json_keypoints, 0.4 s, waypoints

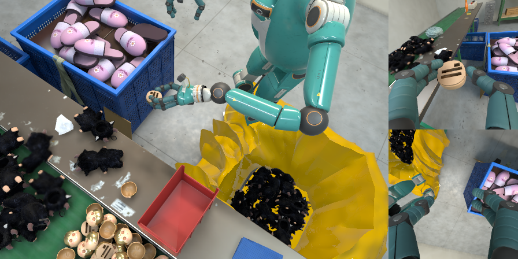R 441 51 1066, 0 0 -100, 93 -37 0, 67, tips 0 -43 146, 12 41 146, -12 41 146. L 580 281 922, 89 -33 -33, -41 -88 -24, 44, tips 0 32 146, 12 -25 146, -12 -35 147. Camera 615 922 1824, -14 -47 -87, -98 18 6
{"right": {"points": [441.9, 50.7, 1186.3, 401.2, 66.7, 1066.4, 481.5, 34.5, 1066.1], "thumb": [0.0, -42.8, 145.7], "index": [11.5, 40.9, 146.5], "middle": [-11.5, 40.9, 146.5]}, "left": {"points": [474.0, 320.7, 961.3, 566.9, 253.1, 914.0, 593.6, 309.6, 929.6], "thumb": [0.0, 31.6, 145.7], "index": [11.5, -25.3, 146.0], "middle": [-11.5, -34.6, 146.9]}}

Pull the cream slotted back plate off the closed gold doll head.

{"right": {"points": [446.5, 71.2, 1194.5, 411.2, 99.0, 1074.9, 479.4, 44.2, 1074.1], "thumb": [0.0, -41.7, 145.9], "index": [11.5, 42.1, 146.4], "middle": [-11.5, 42.1, 146.4]}, "left": {"points": [450.8, 316.0, 985.6, 525.4, 231.6, 938.4, 554.8, 262.9, 950.1], "thumb": [0.0, 17.5, 142.5], "index": [11.5, -18.3, 144.0], "middle": [-11.5, -19.5, 143.9]}}
